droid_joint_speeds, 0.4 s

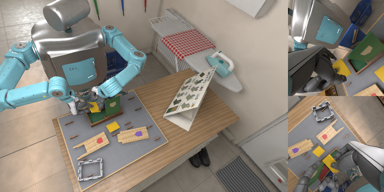R joints 96 36 -75 109 96 -86 156, 456 -45 1066, -4 82 -58, 13 -57 -81, 1, tips 14 39 124, 20 57 126, 4 53 125. L joints 99 11 -76 70 124 -100 -114, 451 -9 1076, 11 -33 -94, 99 10 8, 42, tips 15 -8 125, 15 -86 126, 6 -44 74. Torso joints 296. Base. Camera 954 -114 1814, -47 39 -79, 51 85 12

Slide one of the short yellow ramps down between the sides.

[0.06, -0.16, -0.17, 0.27, -0.11, 0.02, 0.56, 1.00, 0.000, 0.000, 0.000, 0.000, 0.000, 0.000, 0.000, 0.000, 0.000, -0.02, 0.19, 0.16, 0.00, 0.30, -0.10, 0.22, 0.56, 0.000, 0.000, 0.000, 0.000, 0.000, 0.000, 0.000, 0.000, 0.000, -0.006, 0.000, 0.000, 0.000]
